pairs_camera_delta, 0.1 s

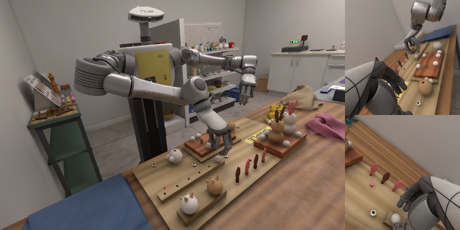R 168 120 596, 9 92 39, 53 29 -80, 31, tips 15 27 134, 26 74 135, 6 74 135, -11 44 71. L 363 -73 853, -12 96 25, 19 -22 96, 44, tips 14 -21 134, 26 -81 135, 7 -81 135, -11 -43 72. Base. Camera 441, -9 -91 -39

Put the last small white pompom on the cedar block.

R: position x=+1 y=+14 z=-3 rotation rx=+0.1 ry=-1.4 rz=-1.1 thumb thumb_x=+0 thumb_y=+0 thumb_z=+0 index index_x=+0 index_y=+0 index_z=+0 ring ring_x=+0 ring_y=+0 ring_z=+0 | L: position x=+0 y=+0 z=+0 grip=+1 thumb thumb_x=+0 thumb_y=+0 thumb_z=+0 index index_x=+0 index_y=+0 index_z=+0 middle middle_x=+0 middle_y=+0 middle_z=+0 ring ring_x=+0 ring_y=-1 ring_z=+0 | base forward=+0 left=+0 turn_left=+0.0
